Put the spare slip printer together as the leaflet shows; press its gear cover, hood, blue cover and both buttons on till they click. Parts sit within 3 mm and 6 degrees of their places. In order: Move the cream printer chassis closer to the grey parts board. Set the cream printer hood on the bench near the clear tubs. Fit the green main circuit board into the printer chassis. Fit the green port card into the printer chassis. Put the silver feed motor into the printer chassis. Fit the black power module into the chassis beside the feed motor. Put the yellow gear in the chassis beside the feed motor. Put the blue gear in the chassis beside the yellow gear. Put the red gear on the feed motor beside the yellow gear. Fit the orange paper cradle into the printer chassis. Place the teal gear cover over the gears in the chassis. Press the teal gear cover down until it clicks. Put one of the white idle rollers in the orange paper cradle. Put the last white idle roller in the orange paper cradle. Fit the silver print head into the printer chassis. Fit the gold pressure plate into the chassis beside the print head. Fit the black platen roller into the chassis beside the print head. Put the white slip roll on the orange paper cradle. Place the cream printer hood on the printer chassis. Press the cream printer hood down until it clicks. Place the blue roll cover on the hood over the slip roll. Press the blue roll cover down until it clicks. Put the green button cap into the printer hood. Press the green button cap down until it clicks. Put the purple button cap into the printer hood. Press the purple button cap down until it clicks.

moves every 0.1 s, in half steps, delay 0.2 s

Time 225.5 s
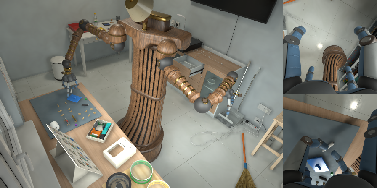C538 R339809659501600492600499509020t500480663i645500659m500520663r357500661e373669733 L686765568500600500522500402196t500610679i610500679m500390679r390500679e612709497

hold
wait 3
R502498500
hold
R502500500
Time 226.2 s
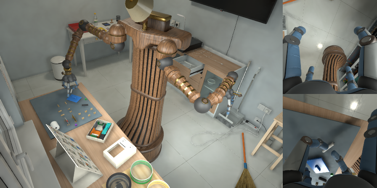C538 R339810659501600492600500509020t500480663i645500659m500520663r357500661e373670733 L686765568500600500522500402196t500610679i610500679m500390679r390500679e612709497

hold
hold
R500514502
R500528502
R502528500e493516495
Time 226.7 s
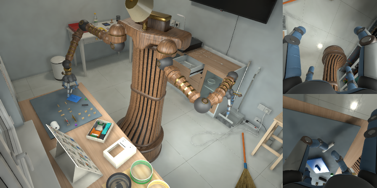C538 R339810658501600492600500509020t500480663i645500659m500520663r357500661e373671733 L686765568500600500522500402196t500610679i610500679m500390679r390500679e612709497

R502520500
R502510502
R502502502
R502502502t500504501m500496501r497500497
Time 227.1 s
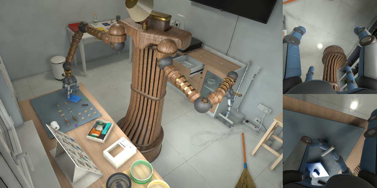C538 R339815658501600492600500509019t500481663i645500659m500520663r357500661e371674732 L686765568500600500522500402196t500610679i610500679m500390679r390500679e612709497

hold
Rt500504500m500496500
Rt500505500m500495500
Rm500495500
